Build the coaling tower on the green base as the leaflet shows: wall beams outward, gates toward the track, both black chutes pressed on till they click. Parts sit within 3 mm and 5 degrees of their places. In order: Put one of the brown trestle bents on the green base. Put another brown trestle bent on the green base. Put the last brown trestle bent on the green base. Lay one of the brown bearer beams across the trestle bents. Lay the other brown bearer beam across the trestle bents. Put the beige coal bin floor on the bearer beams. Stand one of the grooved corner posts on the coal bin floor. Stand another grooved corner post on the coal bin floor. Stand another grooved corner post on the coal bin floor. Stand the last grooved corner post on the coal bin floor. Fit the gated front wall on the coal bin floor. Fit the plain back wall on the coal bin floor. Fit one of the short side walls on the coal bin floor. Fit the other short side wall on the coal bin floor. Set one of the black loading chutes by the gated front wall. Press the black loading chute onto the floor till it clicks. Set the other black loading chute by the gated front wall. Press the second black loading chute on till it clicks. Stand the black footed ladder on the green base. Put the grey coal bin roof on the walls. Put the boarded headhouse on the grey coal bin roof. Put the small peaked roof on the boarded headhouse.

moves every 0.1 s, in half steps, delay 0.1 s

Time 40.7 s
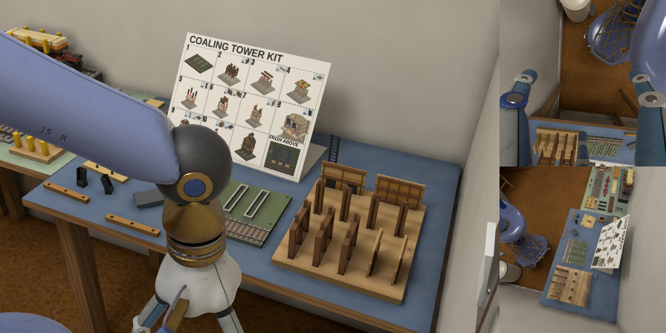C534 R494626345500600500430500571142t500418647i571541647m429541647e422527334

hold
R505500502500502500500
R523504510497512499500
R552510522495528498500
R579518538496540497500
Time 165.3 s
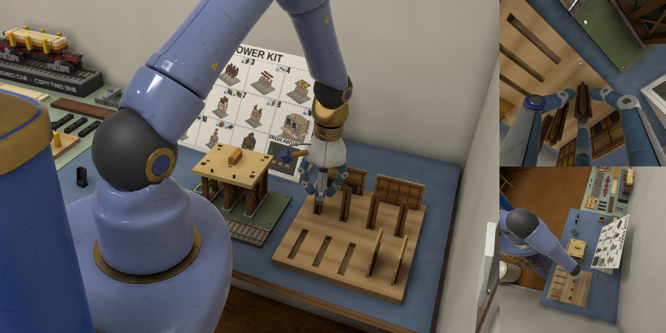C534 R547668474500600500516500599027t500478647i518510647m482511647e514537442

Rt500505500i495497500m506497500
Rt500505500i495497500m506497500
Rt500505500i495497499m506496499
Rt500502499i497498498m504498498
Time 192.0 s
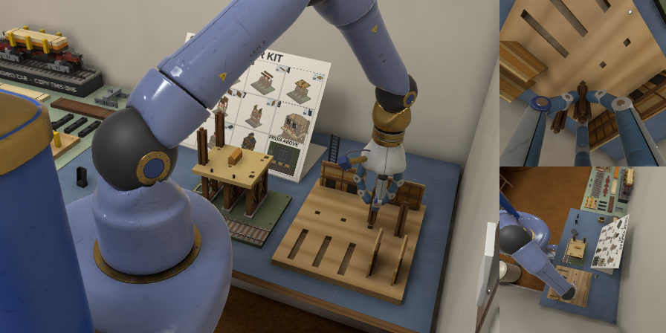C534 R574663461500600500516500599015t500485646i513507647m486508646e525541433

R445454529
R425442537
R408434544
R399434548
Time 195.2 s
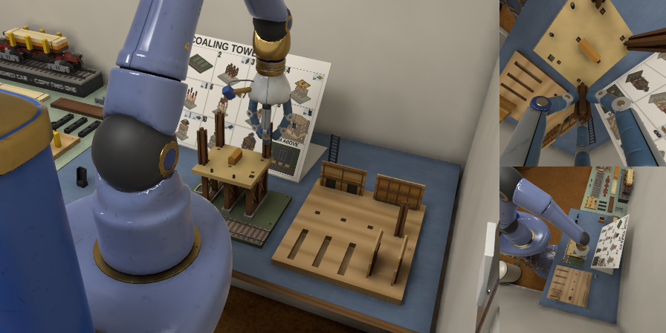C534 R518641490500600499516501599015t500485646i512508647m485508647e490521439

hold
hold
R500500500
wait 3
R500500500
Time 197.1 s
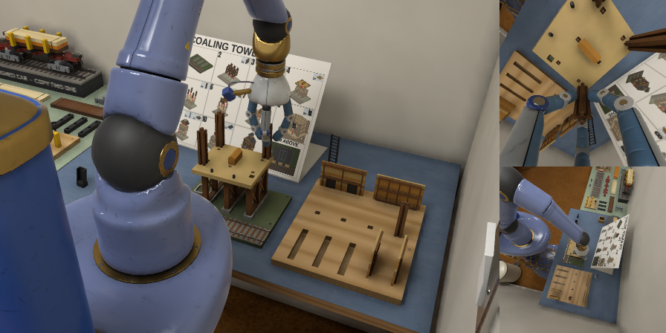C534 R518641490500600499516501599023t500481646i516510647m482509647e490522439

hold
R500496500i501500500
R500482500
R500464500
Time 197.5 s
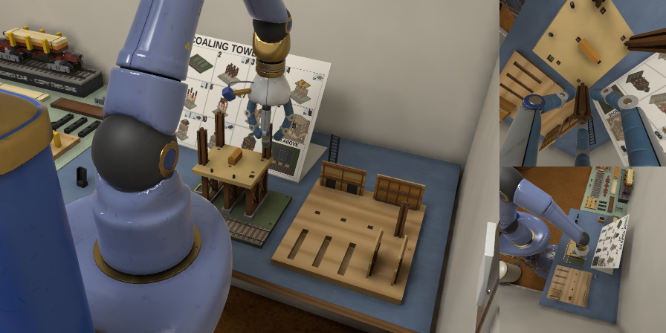C534 R518641490500600499516501599029t500477646i519512647m480511647e490521439

R500442500
R505426497
R526430489500504500500
R549448477500510500500
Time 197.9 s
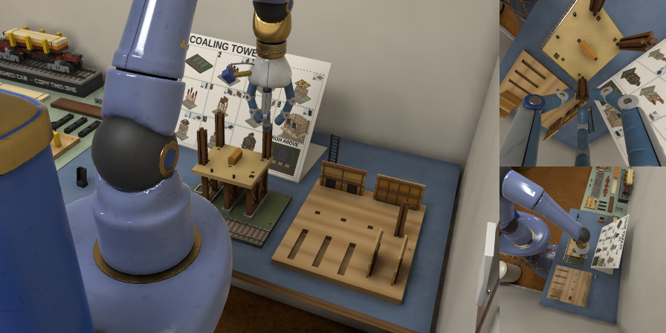C534 R518629490500600500516500599029t500477646i520511647m480511647e487517433

R578486464500520500500
R602520453500530500500
R609538450500532500500
R606542449500532500500
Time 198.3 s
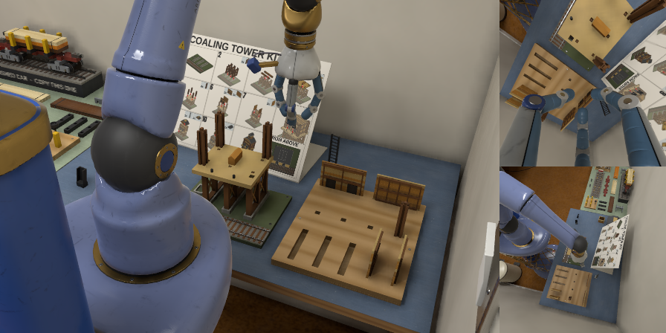C534 R534625482500600500530500595030t500477646i520511647m480511647e492516430

R605544450499532498500
R605548450499530498500t500498500i502501500m498501500
R606548452501526497500
R604548453502522499500
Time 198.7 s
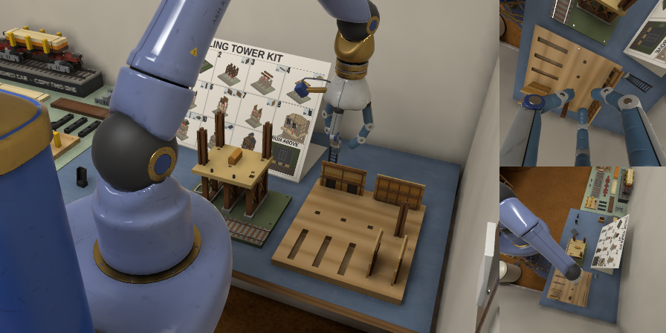C534 R557635471499600499552501585030t500477646i520512647m480511647e505523432

R599546453502516499500
R594544455501510497500
R575536466
R555526476
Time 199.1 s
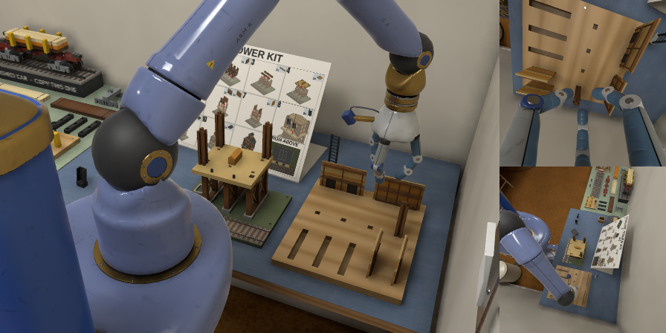C534 R579645460499600500563501578034t500475646i522512647m478512647e520534432

R533516485
R516510492
hold
hold
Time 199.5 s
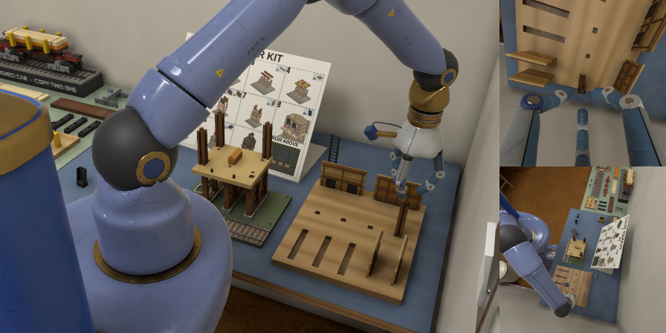C534 R587650456500600500563500578034t500475646i522512647m478512647e526539431

hold
hold
hold
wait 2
R500516500
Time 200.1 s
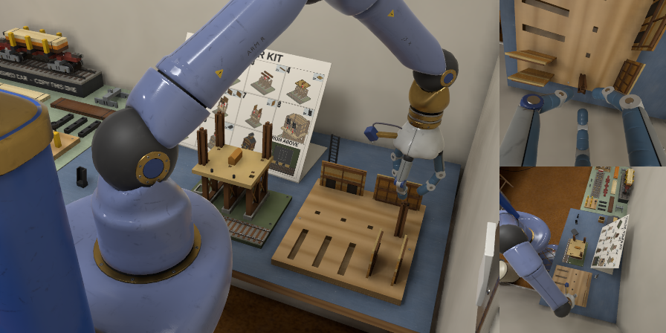C534 R587650456500600500563500578034t500475646i522512647m478512647e525539431

R500534500
R503550501
R500556500
R500554500
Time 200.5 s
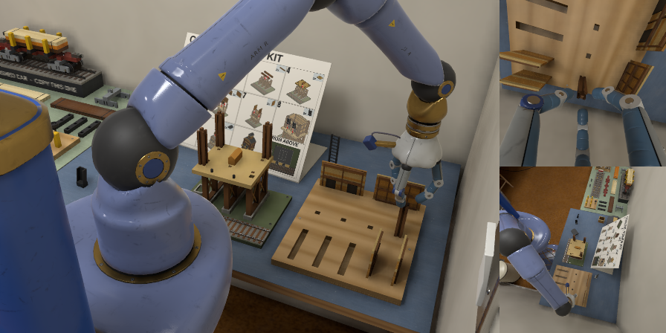C534 R588657456500600500563500578034t500475646i522512647m478512647e528543432

R500546500
R500532500
R500518500
R499508498
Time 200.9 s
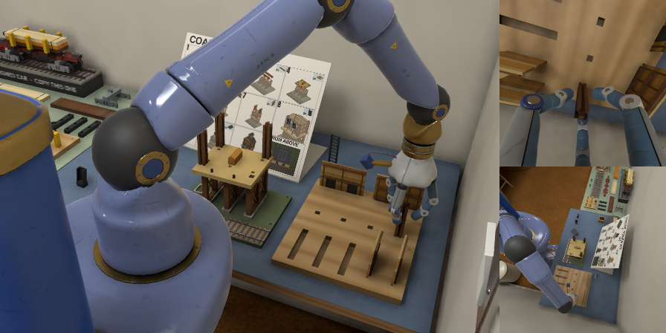C534 R588667456500600500563500578034t500475646i522512647m478512647e531549434

hold
hold
Rt500502500i497498500m503498500
Rt500504500i495497500m505497500
Rt500504500
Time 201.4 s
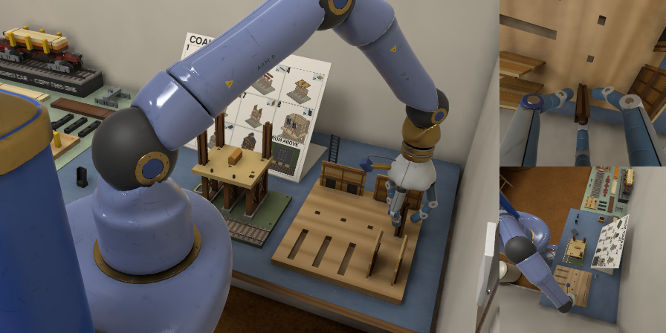C534 R588668456500600500563500578033t500476646i521512647m479512647e531549434

Rt500504501i495497500m505497500
Rt500504501i495497500m505497500
Rt500505500i495497500m505497500
Rt500506500i495497500m505497500
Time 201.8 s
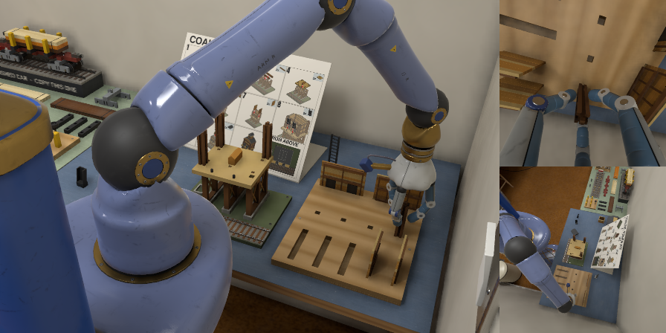C534 R588668456500600500563500578021t500481647i516509647m484509647e531549434

Rt500506499i499500499m501500499
Rt500503498i495497497m505497497
Rt500506496i490494494m510495494
R500498500m511494494
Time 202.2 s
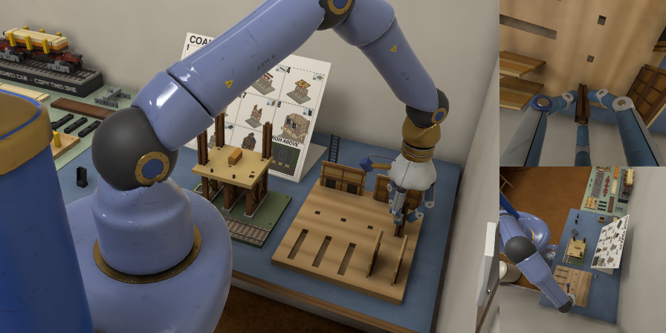C534 R588668456500600500563500578016t500485647i514509647m486508647e531549434

R500488500m509495495
R500478500
R500478500m508496496
R500484500i490495495
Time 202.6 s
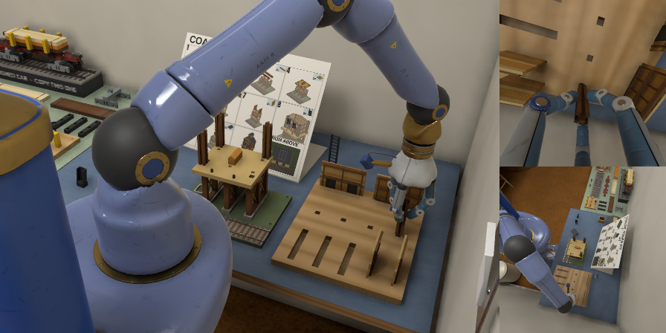C534 R588665456500600500563500578015t500484646i514507647m487507646e531548434

R500490500
hold
hold
hold
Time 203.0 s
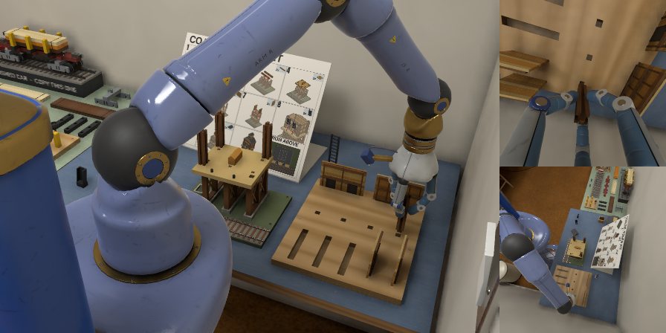C534 R588663456500600500563500578015t500484646i514508647m487507646e530546433

R483492502
R461482507
R432468513
R407458517501502502500
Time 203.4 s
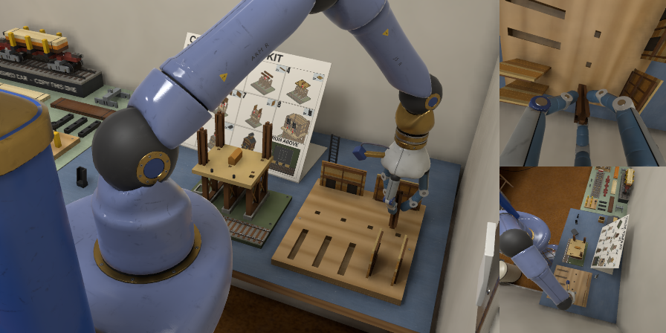C534 R582660457501600500563500578015t500484646i514508647m487507646e527543433

R389450520
R381448522499502503500
R377448524
R379450523500502504500
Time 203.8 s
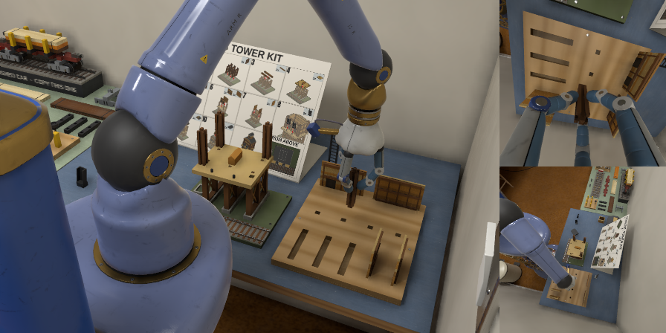C534 R558650462501600501564499577015t500484646i514508647m487507646e512528433

R376450522
R376454522
R377458524497502504500
R383464523
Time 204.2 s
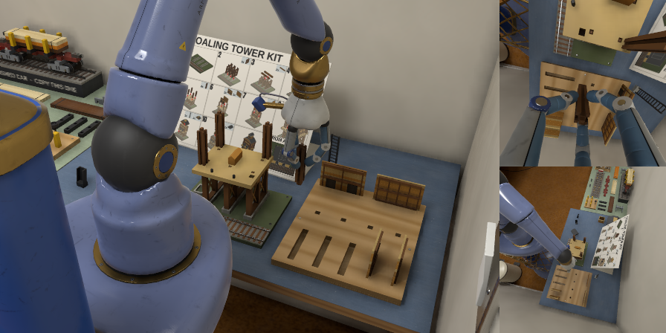C534 R531639467500600501565499576015t500484646i514508647m487507646e494517429

R401476518
R424488515
R454500511
R478508505
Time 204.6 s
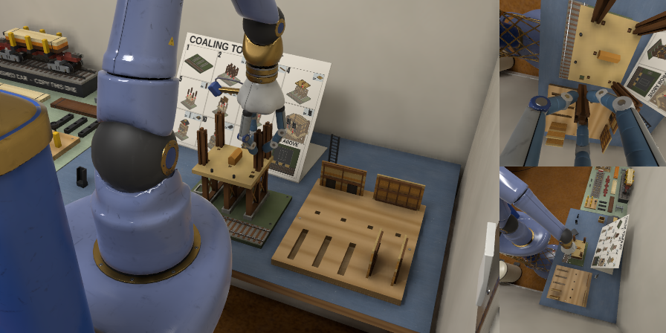C534 R511635471499600501565500576015t500484646i514508647m487507646e482512425

R492506502501500502500
hold
R500498500501500502500
hold
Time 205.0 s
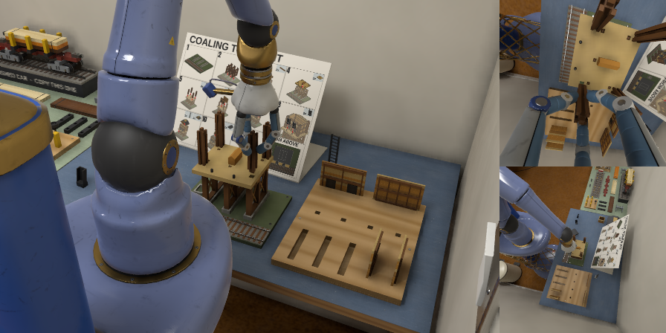C534 R510636472498600501565501576015t500484646i514508647m487507646e482512425

hold
R500500500
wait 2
R500502500m508497497
R500506500
R500508500499498498500
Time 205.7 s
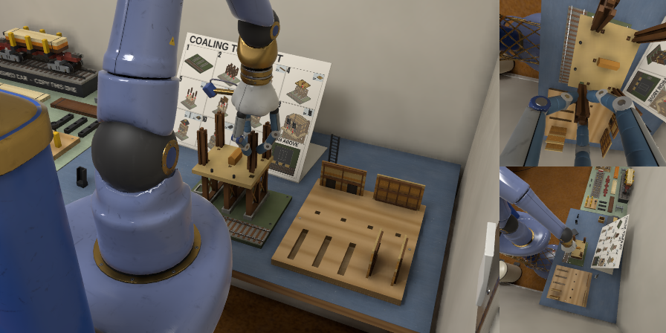C534 R510636472498600501565501576015t500484646i514508647m487507646e482512426

R500510500
R500510500
R500508500
R500506500502500499500
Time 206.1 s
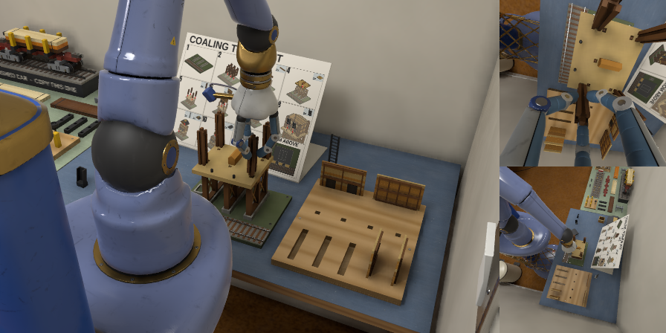C534 R510639472498600501565501576015t500484646i514508647m487508647e482513427

R499506498
R499506498
R500506500
R500508500
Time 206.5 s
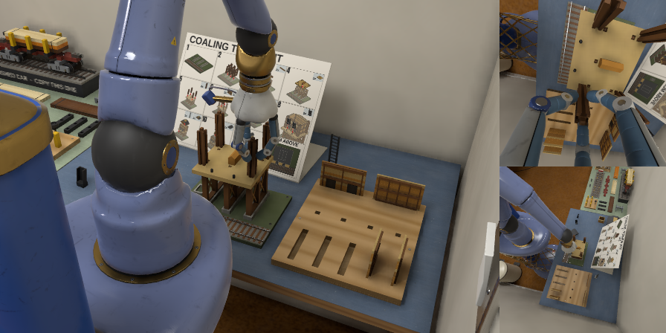C534 R509640472499600501565500576015t500484646i514508647m487508647e483513428

R500508500
R502506499
hold
R500502500
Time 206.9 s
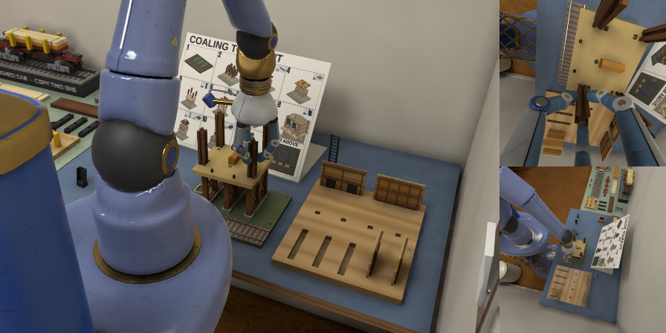C534 R510641472499600501565500576015t500484646i514508647m487507647e483514429

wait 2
Rt500503499i495498498m504498498
Rt500499500i499500500m501500500
Ri501500500m499501500
Rt500498500i501501500m498501500
Rt500498500i502501500m498501500
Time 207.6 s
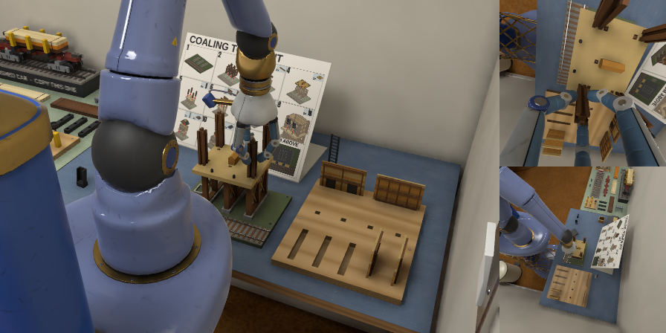C534 R510642472499600501565500576017t500483646i515508647m486508647e483514429

Rt500497500i502501500m497502500
Rt500495500i505503500m495503500
Rt500496500m495503500
hold
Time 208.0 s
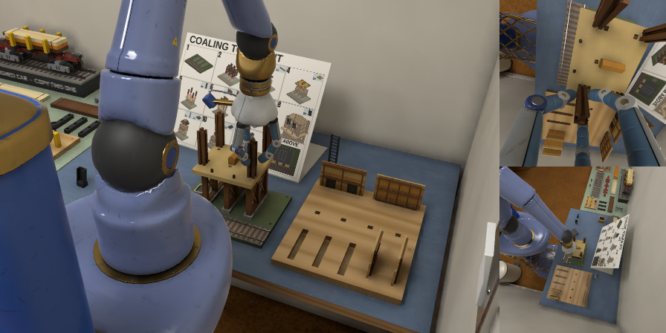C534 R510642472499600501565500576025t500479646i518510647m483510647e483514429

hold
R500492500
R500476500
R502454499
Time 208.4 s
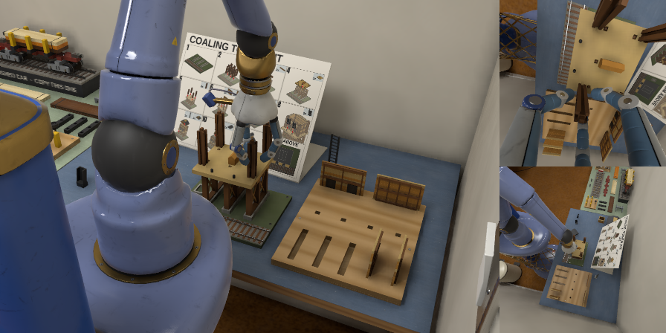C534 R510640472499600501565500576030t500477646i520512647m480512647e483514429

R501432497
R511430503498498501500
R532442517498494501500
R560474532500490500500
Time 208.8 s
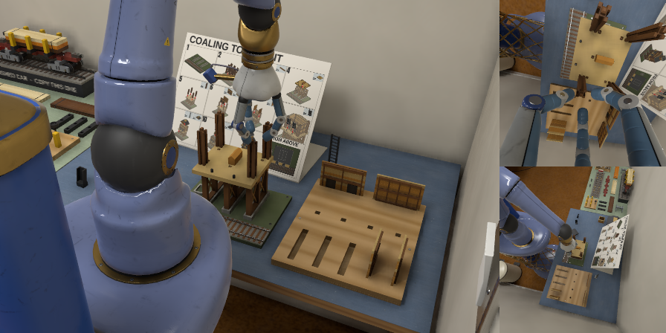C534 R512627472499600501564500577030t500477647i520512647m480512647e480510420

R585514541499484498500
R597544548499480498500
R600556549499480498500
R597562547501482497500t500498500i501501500m498501500
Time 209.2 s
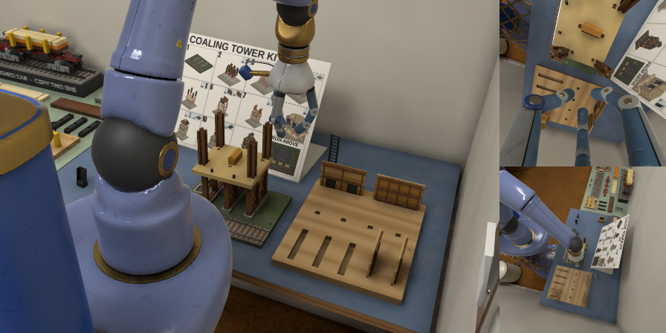C534 R530631481499600500554501584030t500477646i520512647m480512647e488516430

R595564543501482497500
R594566541501484497500
R589566541502488499500
R575560535504492498500
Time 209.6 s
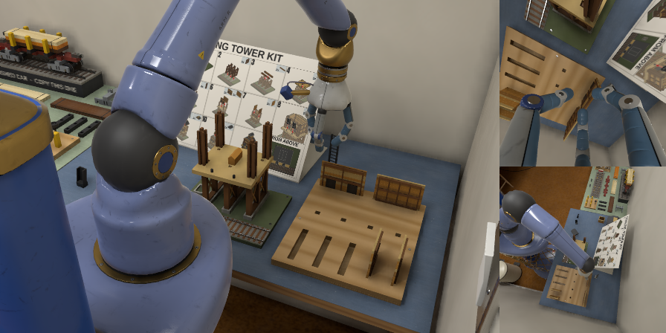C534 R551645490499600499543502590034t500475647i521512647m478513647e504531443

R559548526
R538532516
R521520509
R512512505
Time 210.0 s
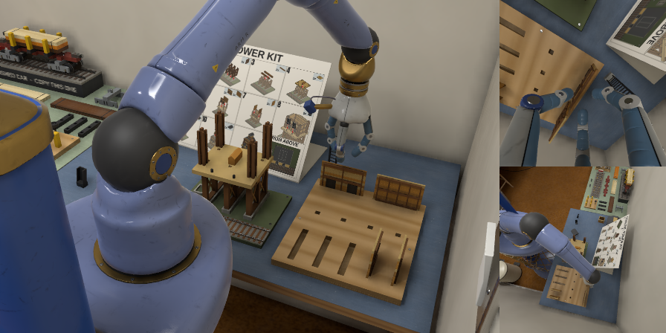C534 R562654495499600500541501591034t500475647i521512647m478513647e513544449

hold
hold
hold
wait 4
R500512500
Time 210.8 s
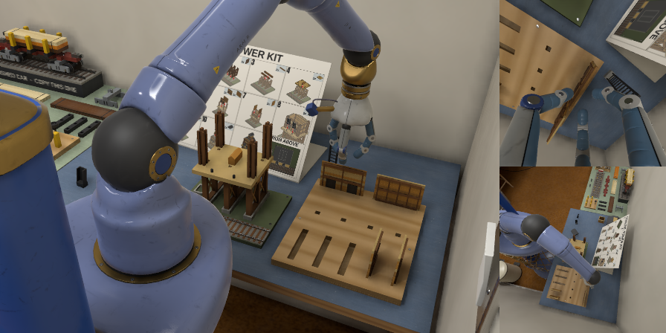C534 R563655495500600500541500591034t500475647i521512647m478513647e514545449

R499526498
R499532498
R500532500500502500500
R500524500
